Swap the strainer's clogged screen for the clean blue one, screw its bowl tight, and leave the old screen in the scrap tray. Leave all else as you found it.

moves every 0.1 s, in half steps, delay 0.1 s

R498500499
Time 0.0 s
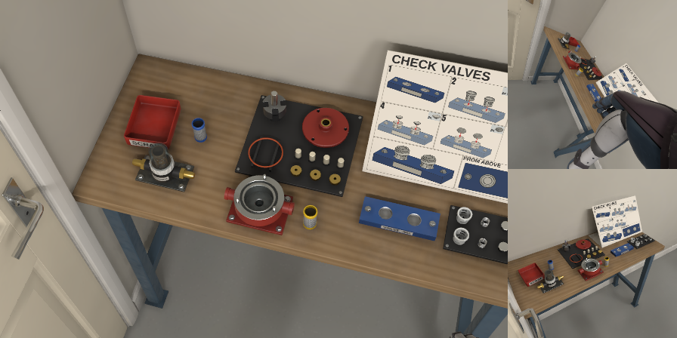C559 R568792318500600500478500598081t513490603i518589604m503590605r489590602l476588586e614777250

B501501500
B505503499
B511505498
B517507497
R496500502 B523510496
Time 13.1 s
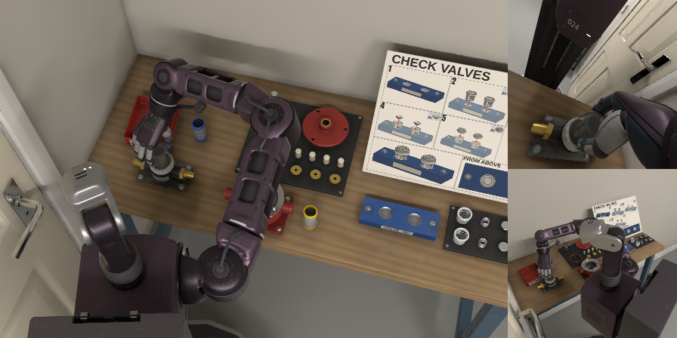C559 R429836455500600500439500421040t513515604i517567605m503567605r490561602l477563592e495787439

hold
R498498496500502500500t502531490i500480496m501490498
R495496497500504500500t500514497i500492499m500496499
R495496497501506498500t500499500i500501500m500501500r500501500l500501500
R495496497501516498500t500497500i499503500m500503500r500503500l500503500
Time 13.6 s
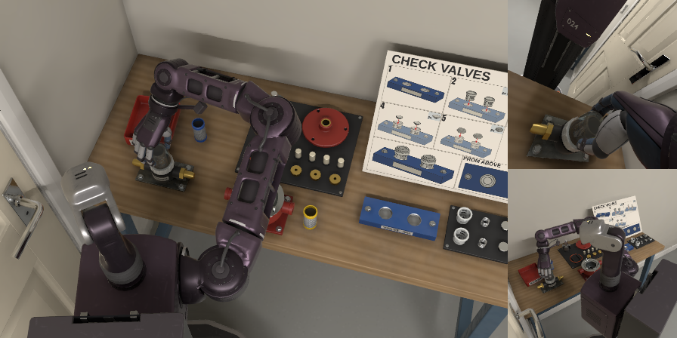C559 R429836455500600500438500422040t513515604i518567605m503567605r490561602l477563592e495786438

R495496497500550500500t500496500i499505500m500505500r500505500l500505500
R498498496500584500500t500491500i500508500m500507500r500511500l500509500e559476469
R502500497500600500500i500504500m500503500
R500498496500604500500t500496500i501500500e547442454
R497498498500604500500t500501500i500497500m500498500
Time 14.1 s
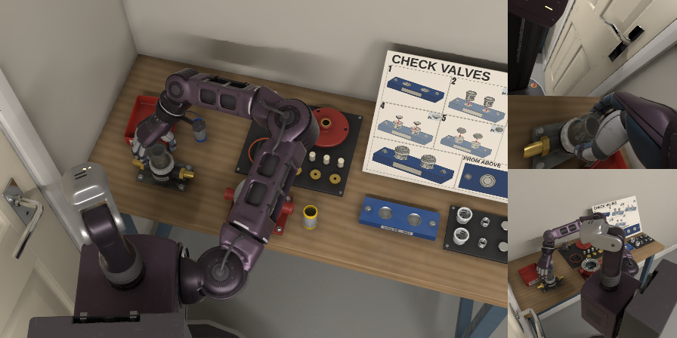C559 R429836455501600500411501455054t513507604i517574605m503573605r489569602l477570592e505781433

R495498497502598501500m500499500l500501500e483386452
R498498496501572503500
R499498497501548503500l500501500
R498500499500532500500l500501500
R500500500501528498500e439438474
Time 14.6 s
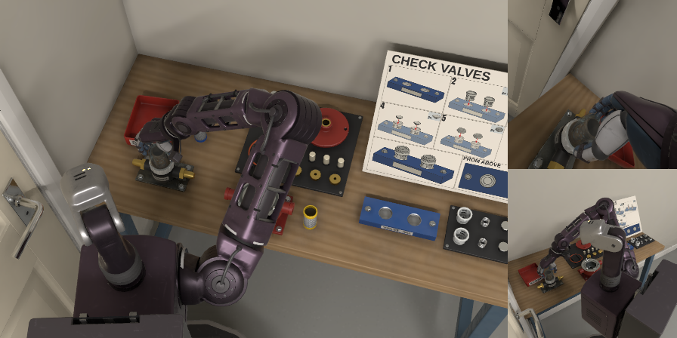C559 R428836454500600500407500536054t513506604i517572605m503572605r489573602l477573592e501757422

R500500500501528498500e453456478
R499498497500528500500e473476486
R498500496498528499500
R498500496498540499500
R497500501500570500500e543556534
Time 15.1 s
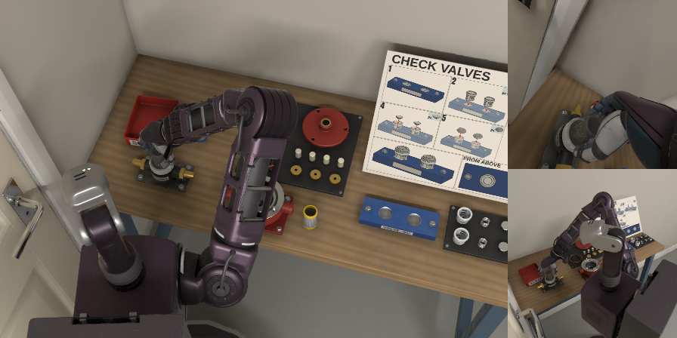C559 R429836454500600500419501558054t513506604i517572605m503572605r489573602l477574592e492748418

R498498503502592501500e517554541
R496498502502604501500
R494498499501606498500
R495500497501606498500e402482514
R497500498501604498500e395476503
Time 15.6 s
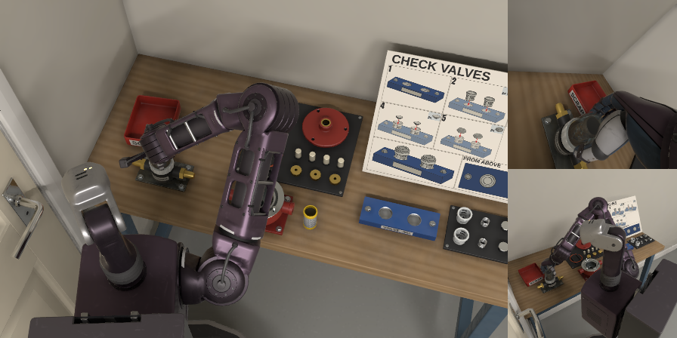C559 R428836454500600500486500599054t513506604i517572605m503572605r490573602l477574592e489756426

R498500499498606499500e393478495
R498500499498606499500e388476483
R497500498501606498500
R497500498501604498500e426512501
R498500499498606499500e428510495
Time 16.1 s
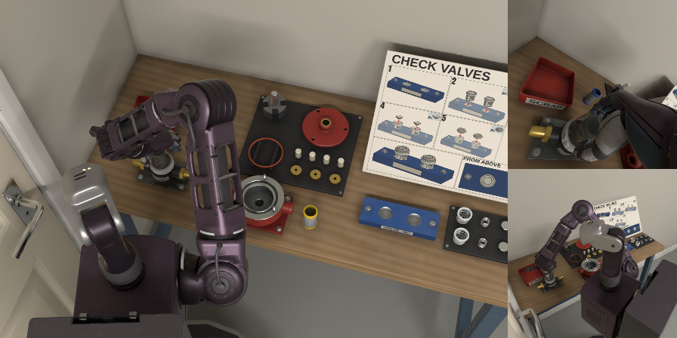C559 R428836455500600500573500569054t513506604i517572605m503572605r490573602l477574592e463751425

R498500499498590499500e432500484
R496498500500550500500
hold
hold
R501500498
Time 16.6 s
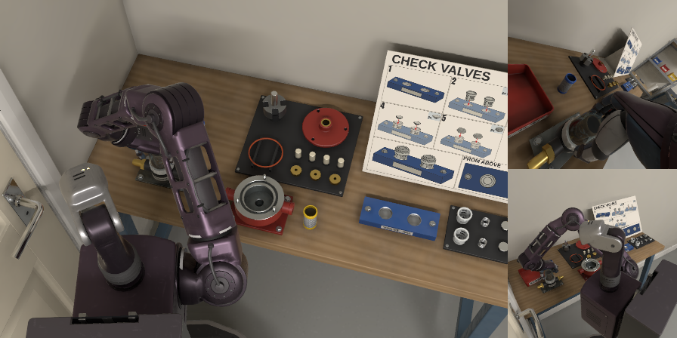C559 R428836455500600500599500514054t513506604i517572605m503572605r490573602l477574592e451753424

hold
Rt500510500i500491500m500490500r500491500l500490500
R500500500500498500500t500512500i500488500m500488500r500488500l500488500
R501500498500494500500t500512500i500492500m500489500r500489500l500490500
R498500499500492500500t500504499i500498499m500500499r500499500l500501500
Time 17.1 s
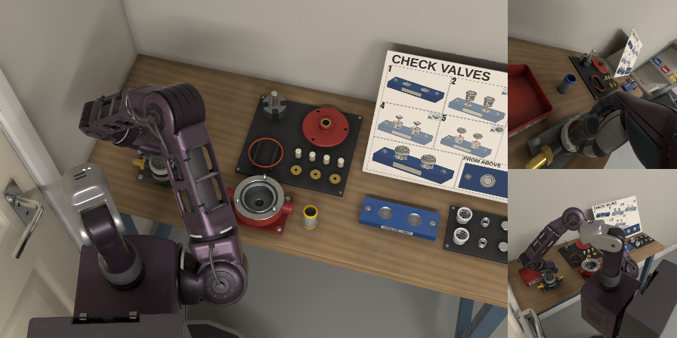C559 R428836455500600500599500515043t513512605i517568606m503567606r489566602l477566592e451753424

R497500498500476500500t501520496i500492498m500498498l500503500e517500503
R498500499500440500500t502533490i500483497m500494497e547502515
R500498500500408500500t502534488i500480496m501491497
R500498500502398501500t503535487i500476495m501486497r500497500l500497500
R501498498502394501500t504535487m501486497r500495500l500495500
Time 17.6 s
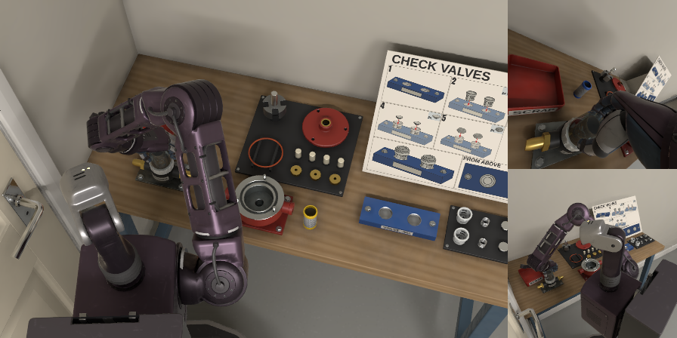C559 R428836454500600500579500561039t512516604i518568605m503567605r489565602l477566592e459752425

R500498500500396500500e585496499
R500500500500394500500e603514508
R500500500500394500500
R498498499500396500500
R498500499500396500500
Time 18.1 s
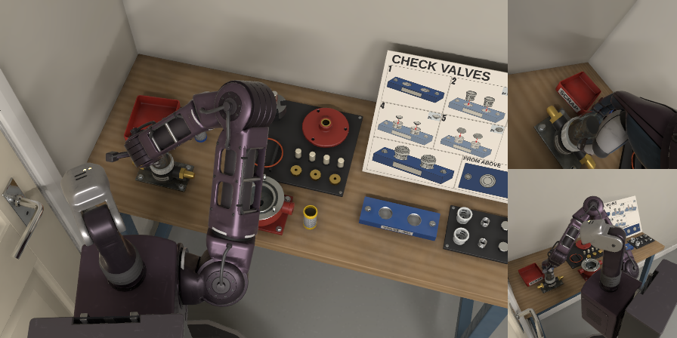C559 R429836454500600500505500600039t512515604i519567605m503567605r489560602l477561592e482752425

R498500499500398500500e602550495
R498500499500408500500e584552498
R498500499498416499500t505534488i498477495
R497500498500422500500e531520496
R496498500502428501500e539552510
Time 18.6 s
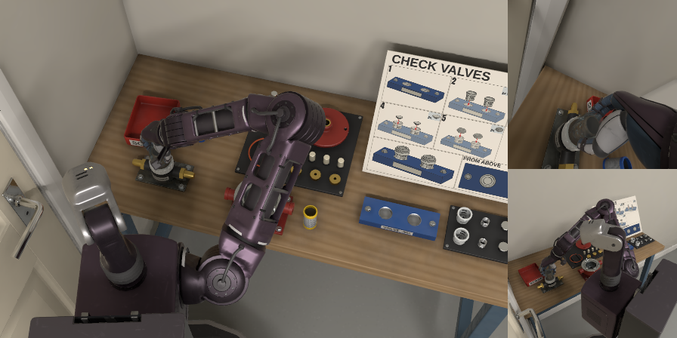C559 R429836454501600499426501568039t512516604i518568605m503567605r489560602l477561592e504761424

R496498500501430503500t504533488i500478495m501488497
R497500498500424500500
R497498498500412500500t503532489i500479496
R497498498498404499500t502531489
R497496498498398499500i500480496
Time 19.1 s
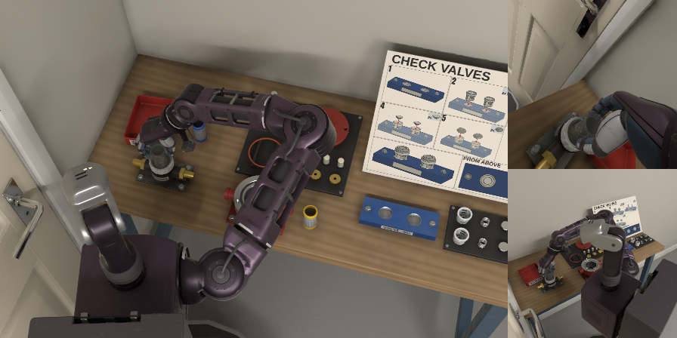C559 R429835455500600500400500496039t514515605i517567605m503566605r489560602l477561592e511779429

R496496495500394500500e441540541
R496496495500392500500e425512538
R496494495498412499500e428490529
R498494496498452499500
R499494494501484498500
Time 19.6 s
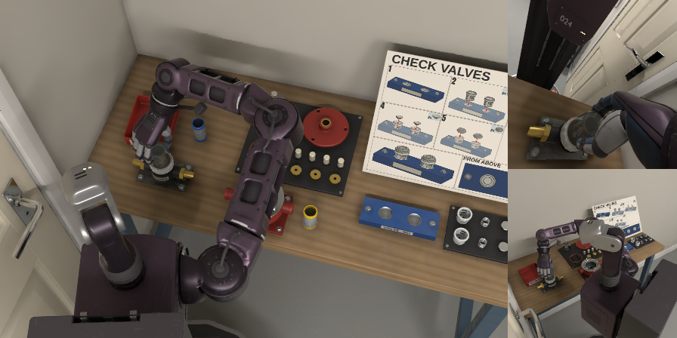C559 R429835455499600500436499423039t514515604i518567605m503566605r489560602l477561592e497787438

hold
hold
R499496494t500519496i499488499m500494499e496490500
R499498494498504499500t500502500i500499500m500499500e499486497
R499500494498506499500t500498500i500502500m500502500r500502500l500502500
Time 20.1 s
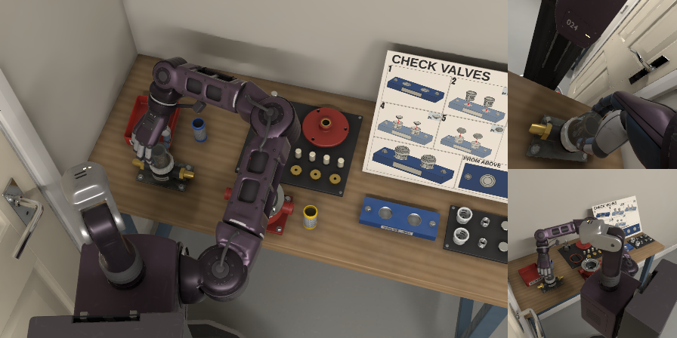C559 R429835455500600500438500421039t514515604i518567605m503566605r489560602l477561592e495786439

R498500496501514498500t501497500i500504500m500504500r500505500l500505500
R499502497501548498500t501490499i500509500m500509500r500512500l500511500
R499500497500584500500i500506500m500506500r500511500l501509500e557476469
R500500496500602500500t500494500i500501500m500502500
R499498497500606500500t499500500l500502500e547442454
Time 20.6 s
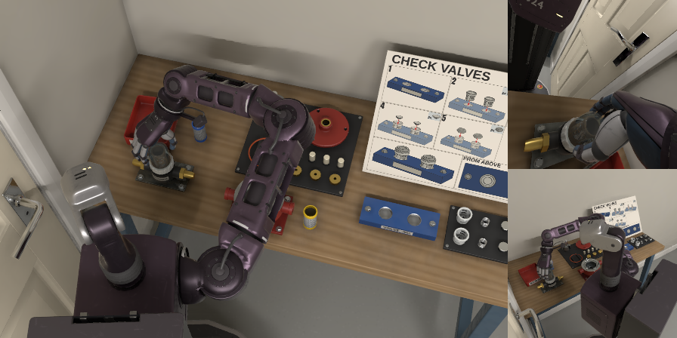C559 R429836455501600500411501455058t514504604i518575606m503574606r489571603l477572592e502783435

R497498498502604501500i500497500l499502500
R497498498502600501500t499503500e484386450
R498498496501576503500l500501500
R498496496500548500500
R498498499500534500500
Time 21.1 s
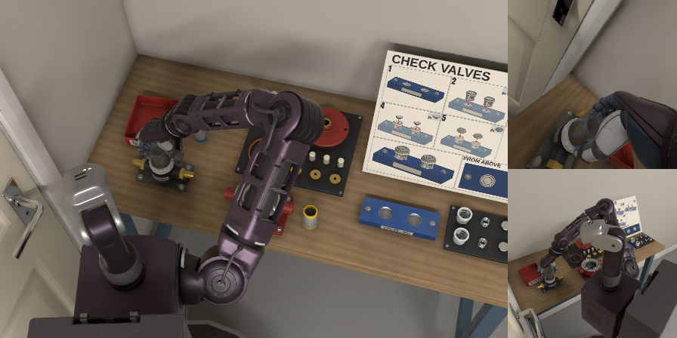C559 R429836454500600500405500531054t513506604i518572606m503573606r489572602l477574592e503760423

R500500500500530500500e439438474
R499500497501530498500e456458480
R498500496499530497500e480482490
R499500497498534499500e516514505
R498500499500556500500e542544524
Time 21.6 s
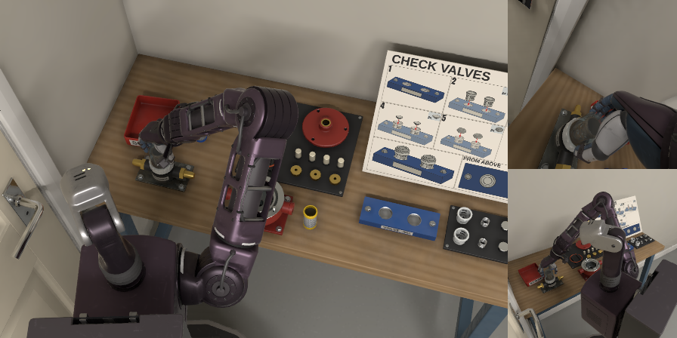C559 R429836454501600500417501556053t512506604i518572606m503572606r489572602l477574592e492748418

R497498501502580501500e537560539
R496496502502594501500
R496498502502602501500
R494500499501606498500
R496500500501608498500
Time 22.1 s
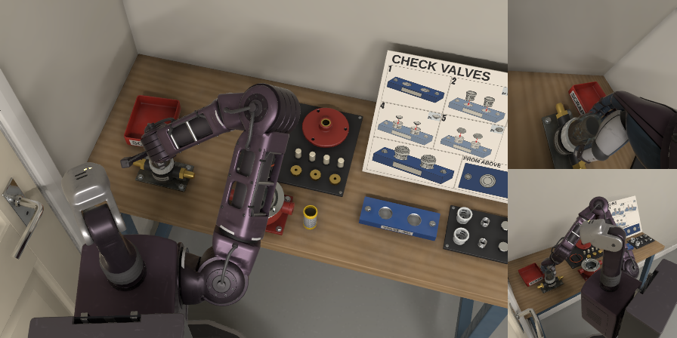C559 R429835454499600500483500599053t512506604i518572606m503572606r489572602l477574592e493756425

R498500499501606498500e393480502
R498502499498606499500e388472487
R497500498498604499500e391476479
R497498498500606500500
R498500499501606498500e429514501
